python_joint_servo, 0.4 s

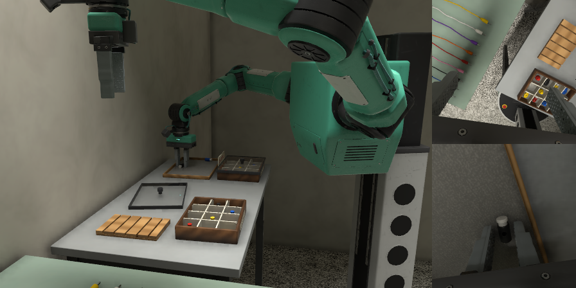R joints 104 69 -121 111 -91 72 -21, 505 -399 18, -1 0 -100, 88 -47 -1, 25. L joints 124 46 -103 79 111 -106 34, 622 342 374, 0 0 -100, 0 -100 0, 110. Torso joints 556. Camera 508 1000 419, -10 -97 -22, -99 10 -1
right.servo_j([1.817, 1.196, -2.114, 1.941, -1.596, 1.253, -0.360])
right.gripper.move(0.025)
left.servo_j([2.160, 0.800, -1.794, 1.384, 1.935, -1.848, 0.590])
left.gripper.move(0.110)
torso.move(0.556)

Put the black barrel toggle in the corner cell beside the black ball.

right.servo_j([1.822, 1.199, -2.110, 1.943, -1.592, 1.261, -0.361])
right.gripper.move(0.000)
